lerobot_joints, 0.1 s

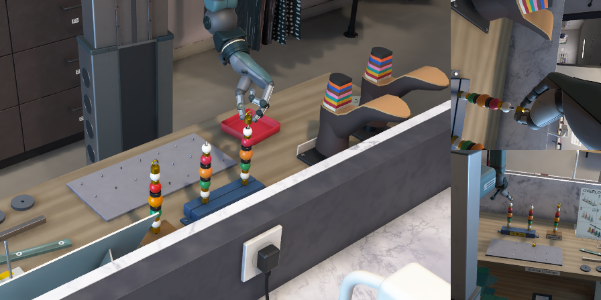R joints 0 66 109 -51 -60, 628 -19 210, 50 -52 -70, 72 69 0, 4, tips 16 33 124, 16 60 126, 6 44 66. Torso joints 936. Base. Camera 1838 -828 1048, -72 44 -54, 50 86 4
{"j1.pos": -0.3, "j2.pos": 65.8, "j3.pos": 109.5, "j4.pos": -51.4, "j5.pos": -59.7, "grip.pos": 4, "thumb_x.pos": 15.9, "thumb_y.pos": 32.8, "thumb_z.pos": 124.0, "index_x.pos": 15.6, "index_y.pos": 59.6, "index_z.pos": 125.5, "middle_x.pos": 6.5, "middle_y.pos": 44.5, "middle_z.pos": 65.5, "t1.pos": 936.3, "forward.pos": 0.0, "left.pos": 0.0, "turn_left.pos": 0.0}

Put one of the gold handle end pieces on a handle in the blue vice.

{"j1.pos": -0.5, "j2.pos": 67.2, "j3.pos": 108.6, "j4.pos": -51.9, "j5.pos": -59.6, "grip.pos": 0, "thumb_x.pos": 16.4, "thumb_y.pos": 37.5, "thumb_z.pos": 122.9, "index_x.pos": 16.8, "index_y.pos": 54.0, "index_z.pos": 124.2, "middle_x.pos": 6.4, "middle_y.pos": 44.1, "middle_z.pos": 64.9, "t1.pos": 936.3, "forward.pos": -0.1, "left.pos": 0.0, "turn_left.pos": 0.0}
